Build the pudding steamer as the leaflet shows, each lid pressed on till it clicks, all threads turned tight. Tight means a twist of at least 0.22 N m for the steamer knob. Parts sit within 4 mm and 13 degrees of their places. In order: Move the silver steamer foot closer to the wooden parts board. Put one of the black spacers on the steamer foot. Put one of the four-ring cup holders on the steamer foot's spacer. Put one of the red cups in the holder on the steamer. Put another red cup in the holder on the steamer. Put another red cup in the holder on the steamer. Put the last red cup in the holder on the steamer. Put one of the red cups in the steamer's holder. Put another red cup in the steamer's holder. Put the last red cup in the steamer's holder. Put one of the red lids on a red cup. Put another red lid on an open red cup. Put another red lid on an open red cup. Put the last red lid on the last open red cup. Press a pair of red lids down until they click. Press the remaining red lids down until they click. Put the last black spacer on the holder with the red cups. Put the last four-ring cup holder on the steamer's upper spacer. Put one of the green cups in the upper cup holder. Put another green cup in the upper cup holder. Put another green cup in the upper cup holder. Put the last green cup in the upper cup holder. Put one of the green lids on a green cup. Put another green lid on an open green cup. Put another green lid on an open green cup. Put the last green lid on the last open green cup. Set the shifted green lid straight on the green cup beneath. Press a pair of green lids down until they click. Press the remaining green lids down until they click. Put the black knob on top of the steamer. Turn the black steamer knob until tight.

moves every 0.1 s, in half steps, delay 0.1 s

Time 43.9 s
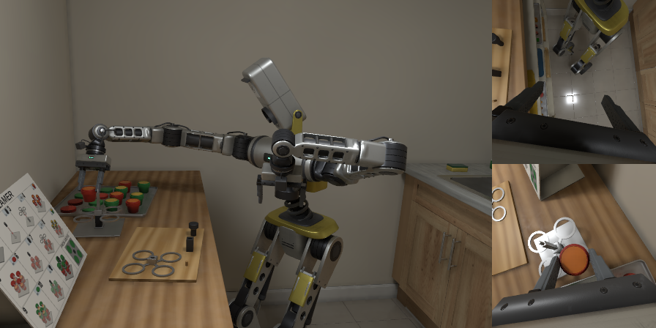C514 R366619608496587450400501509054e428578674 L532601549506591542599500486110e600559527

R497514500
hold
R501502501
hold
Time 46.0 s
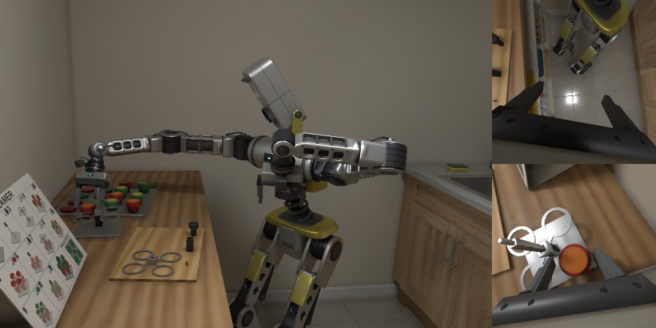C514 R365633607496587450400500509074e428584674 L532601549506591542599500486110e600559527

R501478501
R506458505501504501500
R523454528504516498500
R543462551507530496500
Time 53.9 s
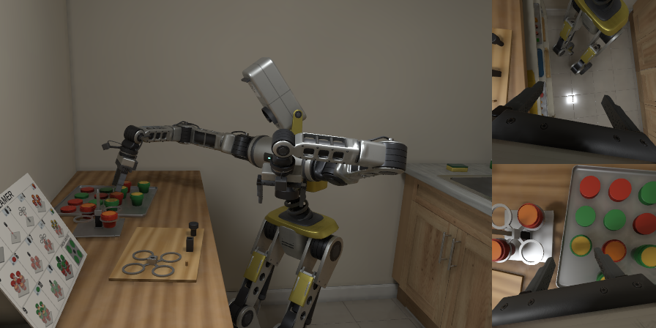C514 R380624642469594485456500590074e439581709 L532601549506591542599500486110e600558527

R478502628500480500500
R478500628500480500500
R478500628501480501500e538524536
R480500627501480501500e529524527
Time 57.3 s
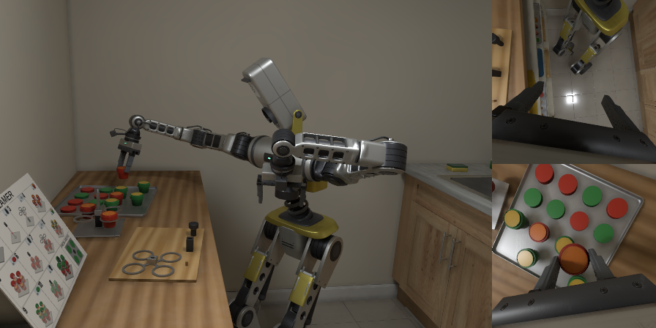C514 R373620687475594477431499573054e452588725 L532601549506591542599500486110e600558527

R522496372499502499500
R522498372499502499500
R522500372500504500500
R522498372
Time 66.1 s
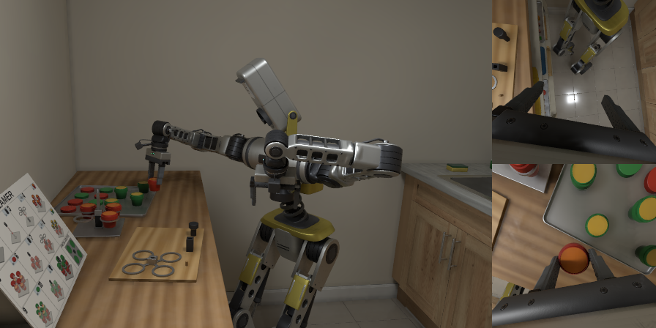C514 R413623657488599488431500572054e453592724 L526601542506591542599500486110e594559520

B499500511
B498500524
R500500497 B499500537
B500500548
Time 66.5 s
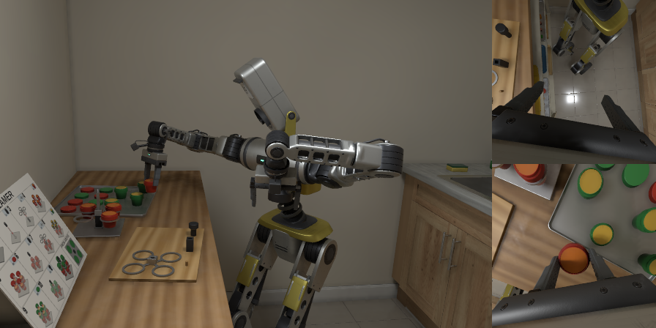C514 R411623652488598487428500570054e448592719 L528601541505591542599500490110e597559521

R501498499 L503500500 B500500557
R501498499 B500500565
B500500572
R501500499 B500500576
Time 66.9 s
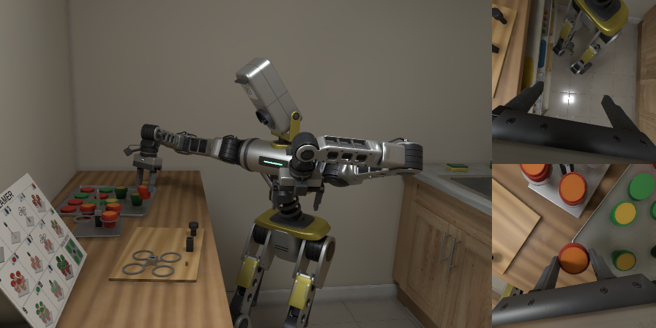C514 R410623630490598486418500557054e436592703 L543601539498591542600500506110e615559531

B500500579
B500500579
B500500578
B500500574
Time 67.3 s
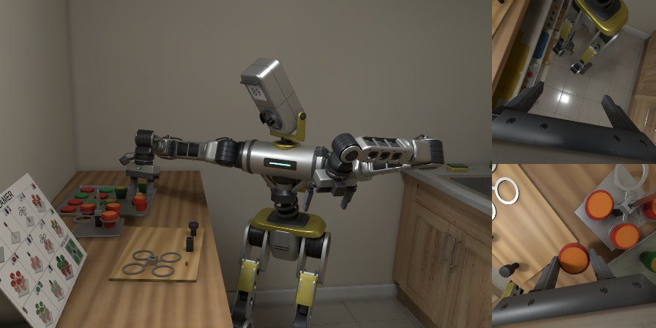C514 R415623599494599484407500537054e423592676 L565601541488591541596500529110e637559550

B500500569
B500500561
B500500553
B500500543
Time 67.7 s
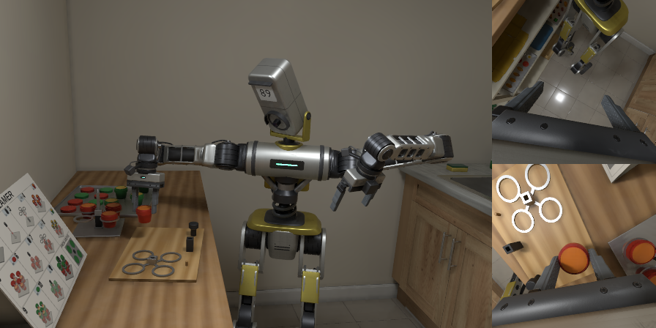C514 R425623573497599483401500517054e417592650 L584601548480591537588500548110e652559571

R499500501 B500500531
B500500519
L499500499 B499500508
R499498501 B490500501
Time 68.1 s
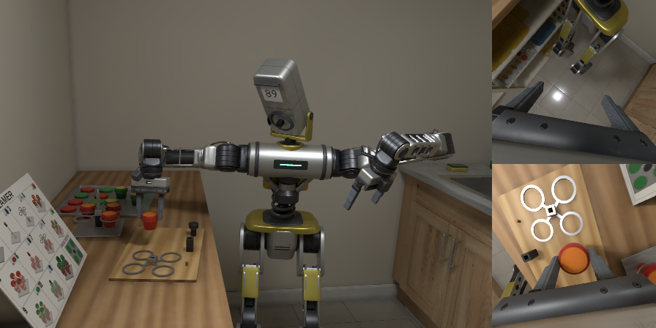C514 R431623561499599483400500507054e416592637 L592601552476591535583500556110e658559582

B478500498
B471500499
B477500500
B490500498
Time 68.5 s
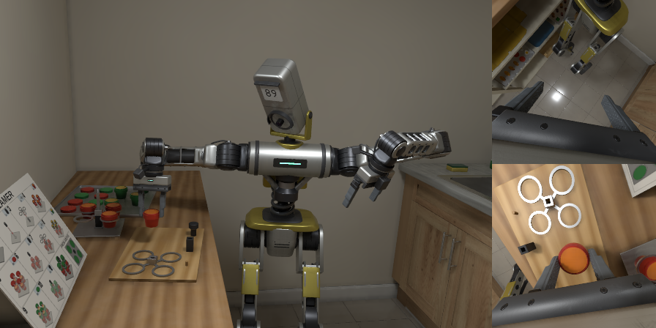C514 R431623569499598483400500507054e416592645 L592601560476591535583500556110e658559589

R500502494 L500502494 B500500488
B502500472
R499500501 L497498500 B501500456
R499500504 B500500443
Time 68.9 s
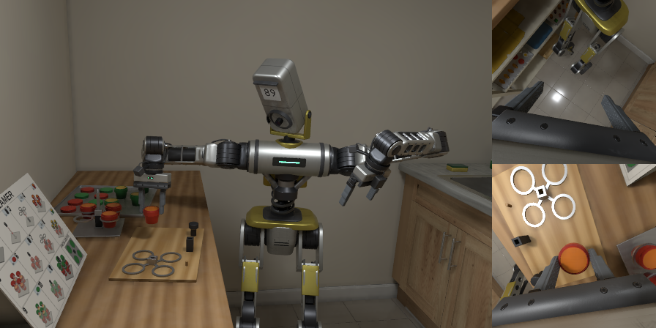C514 R429623575498598483401500510054e416592652 L589601560478591536585500553110e656559588

L499500499500502500500 B500500435
R499500501 B500500430
B500500429
B500500433
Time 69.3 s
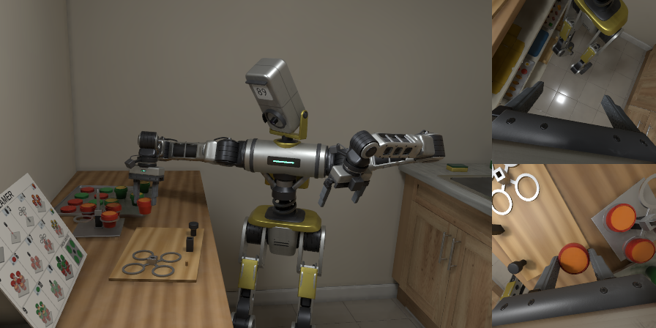C514 R418623598495598483404500529054e420592676 L573601553485591540593500536110e643559568

B500500441
B500500452
B500500467
R501500499 L501500501 B500500484
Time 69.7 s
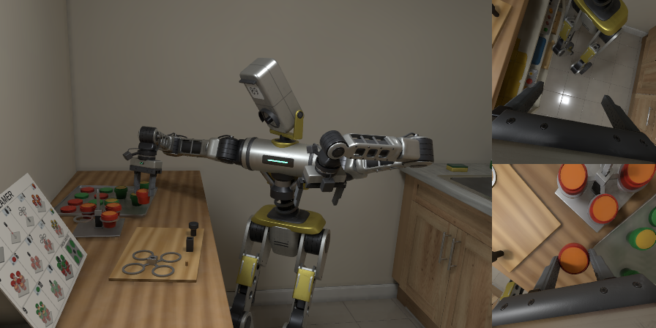C514 R412623622492598484411500545054e428592698 L556601549492591542598500519110e628559551

R501500496 L503500500500498500500
L503500500
hold
hold
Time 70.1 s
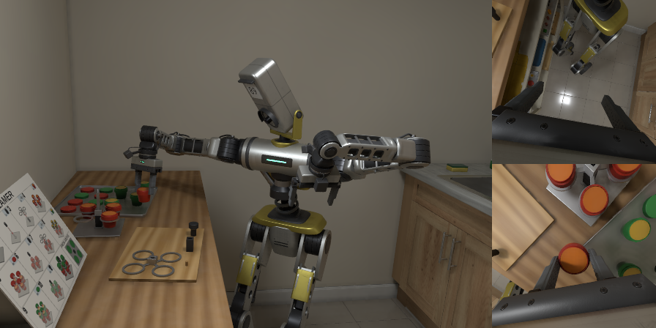C514 R411623625492598485412500548054e429592700 L554601549493591542599500517110e626559549

R500474500
R499444499500502500500
R487416488500518500500
R474404475500538500500
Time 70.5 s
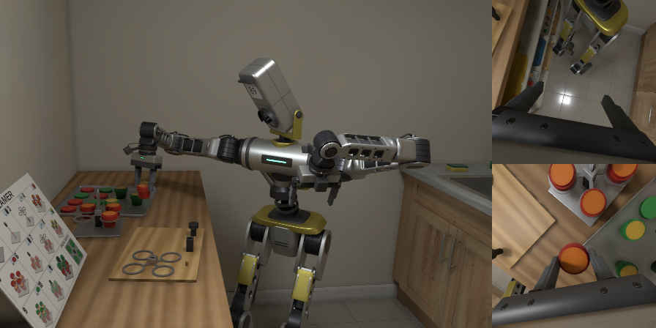C514 R411617625492598485412500548054e428591699 L554601549493591542599500517110e626559549

R453420459501564501500
R440448447501584501500
R435472441501596501500
R433484440501598501500
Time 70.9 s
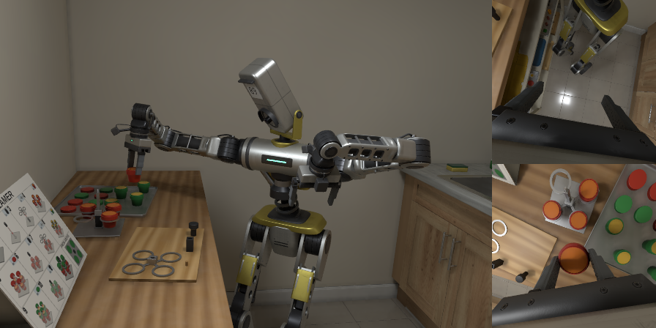C514 R402601617486598490440500580054e420583684 L554601549493591542599500517110e626559549

R432492441501598501500e483462418
R432494441501598501500
R433490443500600503500
R436492443500598503500
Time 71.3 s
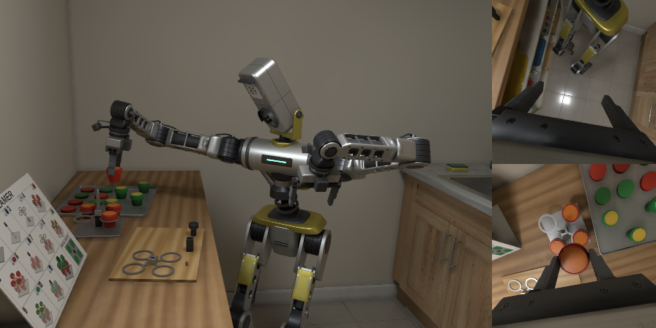C514 R388598605483599502508500600054e416575666 L554601549493591542599500517110e626559549

R442498445500590503500
R448504451501580501500
R451520456501574501500
R455550460500568503500
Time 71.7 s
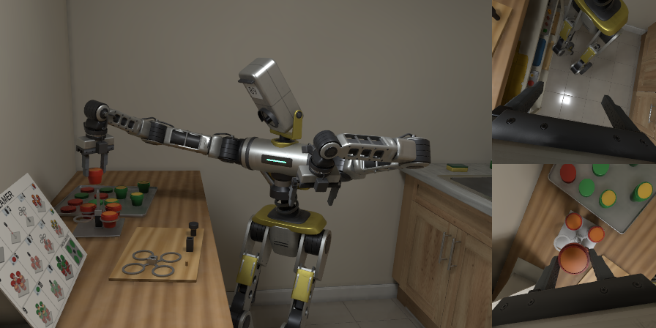C514 R375598592489599513572499569054e418569639 L554601549493591542599500517110e626559549

R462576467500554503500
R475588482500532503500
R489588495
R497574503
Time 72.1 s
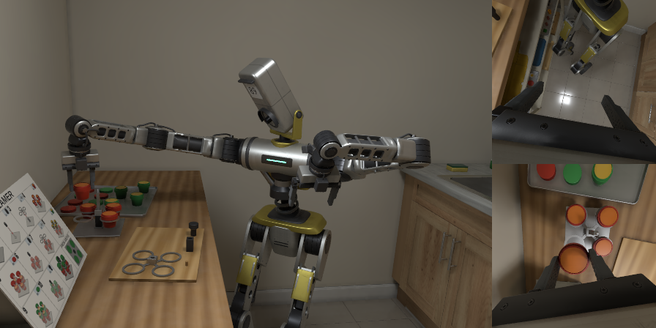C514 R369611586493598516591499542054e421573629 L554601549493591542599500517110e626559549

R500554503
R500530500
R499514499
R500504500
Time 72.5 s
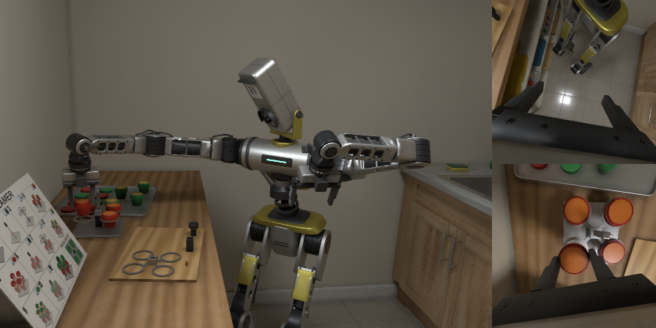C514 R369623586493598516591500542054e419579632 L554601549493591542599500517110e626559549

R500502500
hold
hold
R502518504
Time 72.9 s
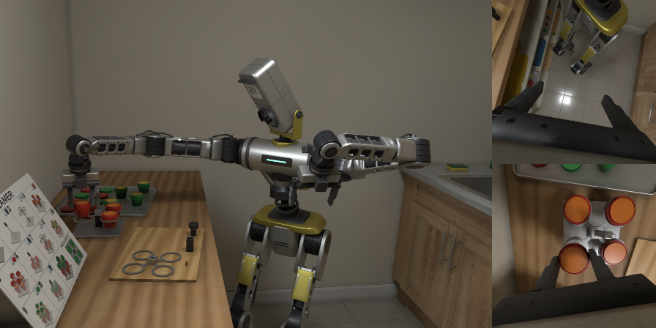C514 R368624586493598516591500542054e419579632 L554601549493591542599500517110e626559549

R503534506
R502542504
R500538500
R500528500
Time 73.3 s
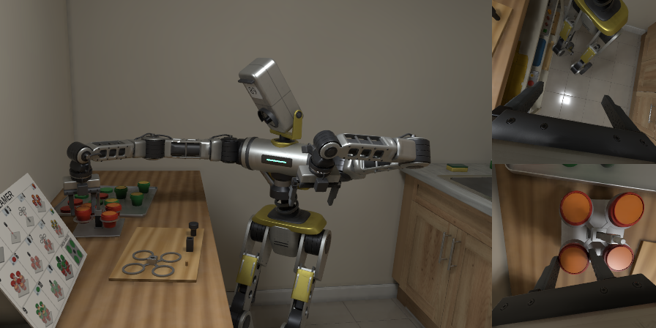C514 R369631587493598516591500542054e418582634 L554601549493591542599500517110e626559549

R500518500
R500508500
hold
hold
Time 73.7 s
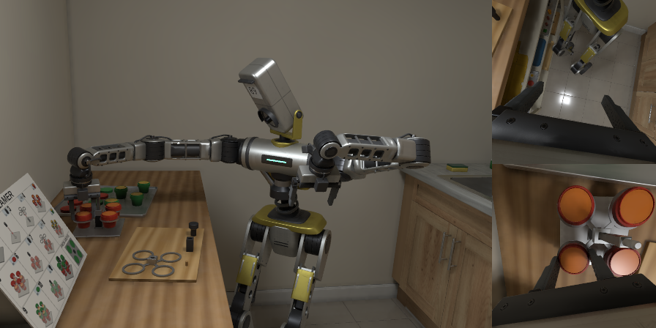C514 R369634587492598516591500542054e418584635 L554601549493591542599500517110e626559549

R500502500500500500520
hold
hold
hold
R501484501
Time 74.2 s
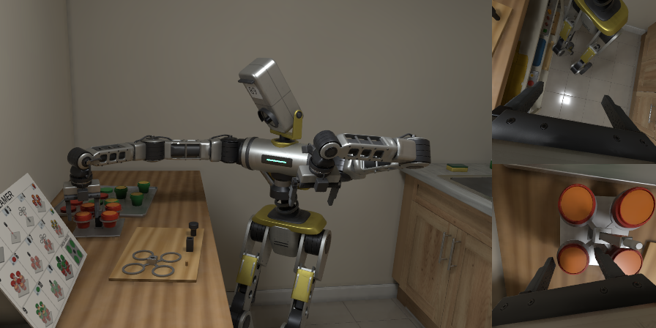C514 R369634587492598516591500542074e417584635 L554601549493591542599500517110e626559549

R501456499
R499422501
R499394507
R496380519
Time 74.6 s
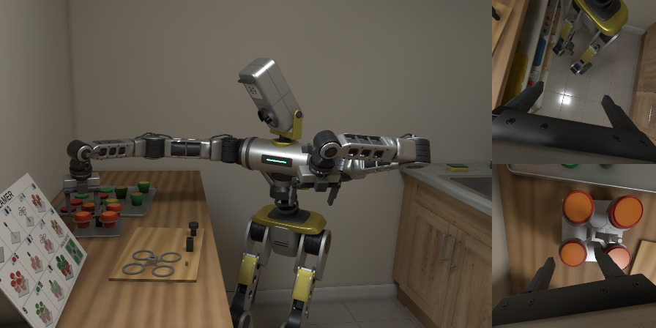C514 R369626587492599516591500542074e418580634 L554601549493591542599500517110e626559549

R494376533
R489392558
R483416585500498500500
R476452610e484482584
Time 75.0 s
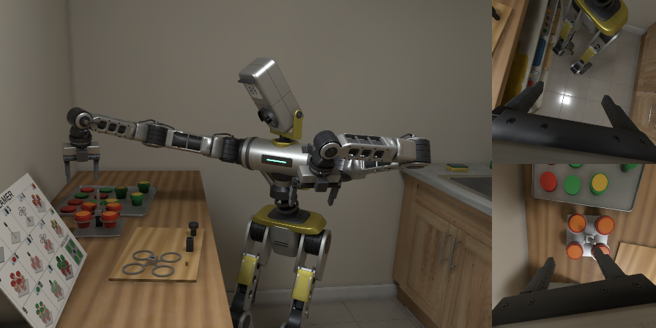C514 R368601594492599515591501542074e419569635 L554601549493591542599500517110e626559549

R475490620501496499500e483502602
R477522624e485522609
R477542621500498500500
R477554618500498500500
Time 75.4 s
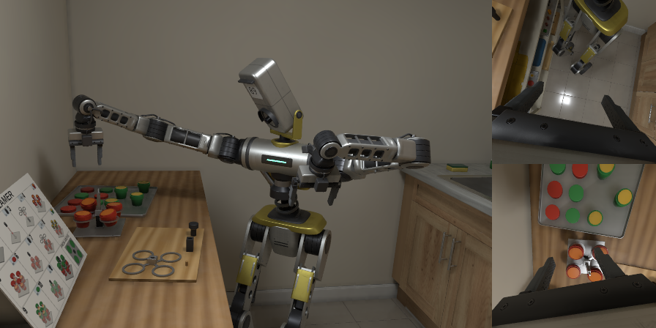C514 R363596619492599515590500544074e416569655 L554601549493591542599500517110e626559549

R478560614
R478562611500498500500
R478562611500498500500
R477562612500498500500
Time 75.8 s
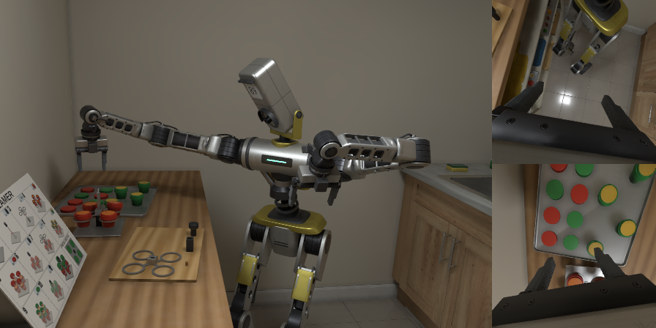C514 R358609643492599515589500545074e417579675 L554601549493591542599500517110e626559549

R479562612
R479562612501498501500
R479562610
R483560588500498500500
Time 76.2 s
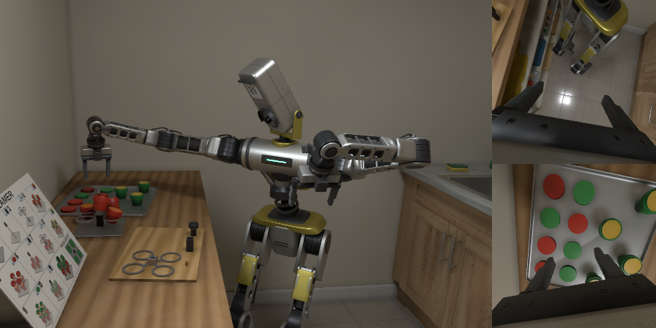C514 R353624670492598515588500547074e423587690 L554601549493591542599500517110e626559549

R490558551
R495544520
R497522506
R500506500
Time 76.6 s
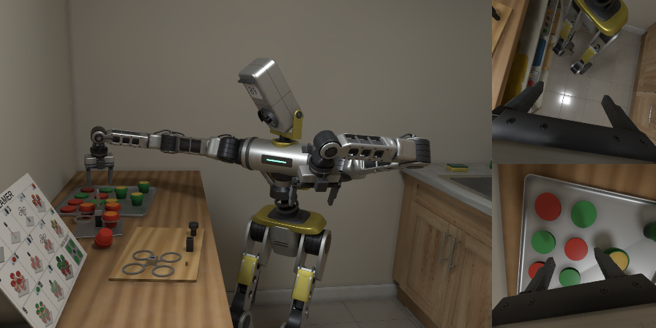C514 R351634680492599515588500548074e424589693 L554601549493591542599500517110e626559549

hold
R500500500
hold
hold
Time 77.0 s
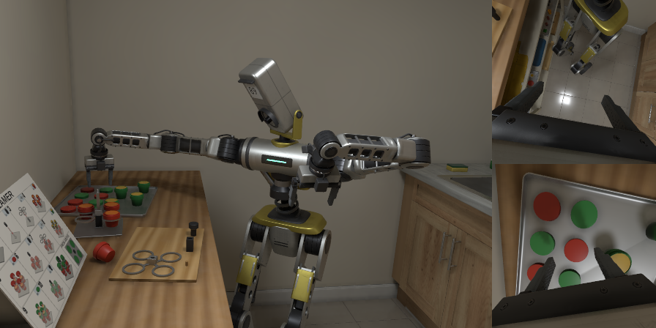C514 R351635680492599515588500548074e424589693 L554601549493591542599500517110e626559549

hold
hold
hold
hold
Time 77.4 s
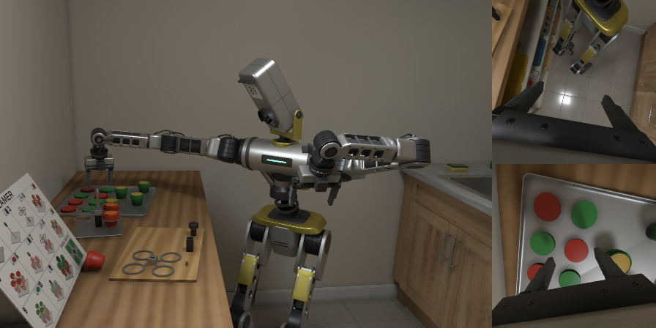C514 R351635680492599515588500548074e424589693 L554601549493591542599500517110e626559549

R500502500500500500492
R504516501e504512504
R507532504
R504542504
